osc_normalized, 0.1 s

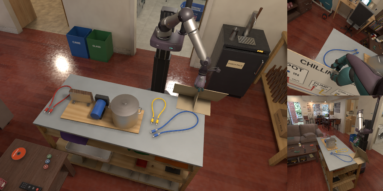R 436 399 256, -29 13 -95, 95 -9 -30, 4, tips 16 36 124, 29 54 125, 5 56 125, -10 43 56, -22 41 51. Base. Camera 1568 188 1325, -65 -14 -75, -26 96 4

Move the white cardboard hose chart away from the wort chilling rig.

[0.006, -0.003, 0.026, 0.000, 0.000, 0.000, 0.34, -0.003, -0.014, -0.001, -0.010, 0.017, 0.000, 0.002, 0.013, -0.001, 0.000, -0.001, 0.010, 0.000, -0.003, 0.013, 0.000, 0.000, 0.000]
